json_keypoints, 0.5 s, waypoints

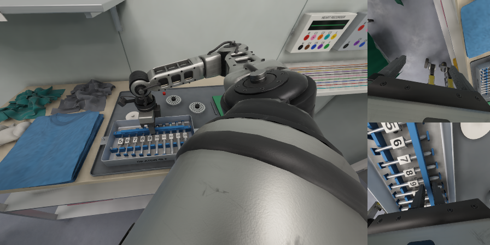R 364 -302 47, 0 0 -100, 59 -81 0, 20. L 492 254 256, 0 0 -100, 0 -100 0, 110. Base. Head -60 48. Camera 80 -69 465, 33 -58 -74, -87 -50 0
{"right": {"points": [364.4, -302.0, 166.6, 352.2, -286.0, 46.7, 375.8, -318.1, 46.6]}, "left": {"points": [492.1, 254.2, 375.6, 492.2, 189.2, 255.6, 491.9, 319.2, 255.6]}, "base": [0.0, 0.0, 0.000], "head": [-1.047, 0.836]}

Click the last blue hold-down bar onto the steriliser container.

{"right": {"points": [363.5, -302.1, 191.5, 351.6, -286.2, 71.5, 374.9, -317.9, 71.5]}, "left": {"points": [491.8, 254.3, 376.0, 491.9, 189.3, 256.0, 491.7, 319.3, 256.0]}, "base": [-0.2, 0.0, 0.000]}
